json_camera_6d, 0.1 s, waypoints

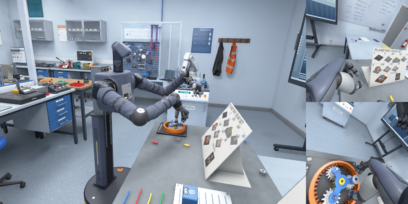R 192 142 1291, -3 96 27, 70 -17 69, 57, tips 14 11 124, 24 83 125, 7 83 125, -10 40 64, -21 39 59. L 326 -51 1309, -15 82 -55, -99 -8 15, 4, tips 15 -33 124, 15 -61 125, 7 -44 74, -10 -41 66, -22 -39 60. Base. Camera 562, 3 -96 -28
{"right": {"position": [0.192, 0.142, 1.291], "rotation": [-0.712, -0.213, 0.669, 0.702, -0.170, 0.692], "gripper": 0.057, "thumb": [0.014, 0.011, 0.124], "index": [0.024, 0.083, 0.125], "middle": [0.007, 0.083, 0.125], "ring": [-0.010, 0.040, 0.064], "little": [-0.021, 0.039, 0.059]}, "left": {"position": [0.326, -0.051, 1.309], "rotation": [-0.084, -0.563, -0.822, -0.985, -0.075, 0.152], "gripper": 0.004, "thumb": [0.015, -0.033, 0.124], "index": [0.015, -0.061, 0.125], "middle": [0.007, -0.044, 0.074], "ring": [-0.010, -0.041, 0.066], "little": [-0.022, -0.039, 0.060]}, "base": [0.000, 0.000, 0.000]}

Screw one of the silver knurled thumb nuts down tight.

{"right": {"position": [0.192, 0.143, 1.290], "rotation": [-0.907, -0.146, 0.395, 0.420, -0.239, 0.876], "gripper": 0.057, "thumb": [0.014, 0.011, 0.124], "index": [0.024, 0.082, 0.125], "middle": [0.007, 0.083, 0.125], "ring": [-0.010, 0.040, 0.066], "little": [-0.021, 0.039, 0.060]}, "left": {"position": [0.326, -0.052, 1.310], "rotation": [-0.088, -0.560, -0.824, -0.985, -0.075, 0.156], "gripper": 0.004, "thumb": [0.015, -0.033, 0.124], "index": [0.016, -0.060, 0.126], "middle": [0.007, -0.044, 0.074], "ring": [-0.010, -0.041, 0.065], "little": [-0.021, -0.039, 0.060]}, "base": [0.000, 0.000, 0.000]}
